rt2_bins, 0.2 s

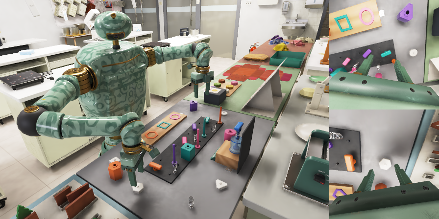R 492 -336 65, 0 0 -100, 34 -94 0, 57. L 472 210 175, 0 -1 -100, 46 89 -1, 60. Base. Camera 917 -719 616, -53 71 -46, 82 58 -5

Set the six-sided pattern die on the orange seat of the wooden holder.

0 128 125 116 127 129 131 122 142 155 108 128 128 113 117 128 128 128
